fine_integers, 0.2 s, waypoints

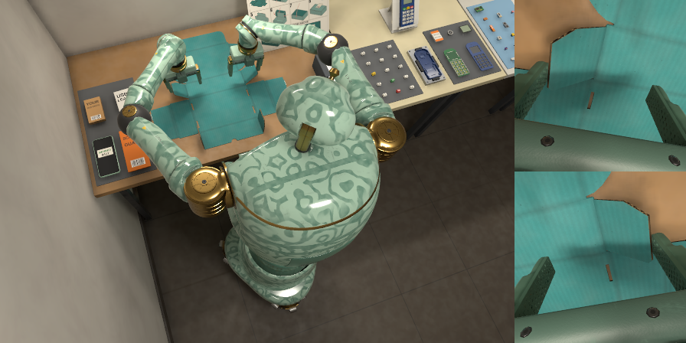R 600 -27 865, 1 7 -100, -1 -100 -7, 99. L 601 202 865, 0 -7 -100, 0 -100 7, 100. Base. Camera -214 252 2046, 32 -15 -93, -32 -95 4
60047,-2698,86483,-30729,168,-79,9899,60141,20153,86517,30684,-13,-5,9981,0,0,0

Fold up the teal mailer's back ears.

60062,-4627,84898,-29614,171,38,9877,60177,22145,84931,29618,-11,-27,9958,-4,5,1
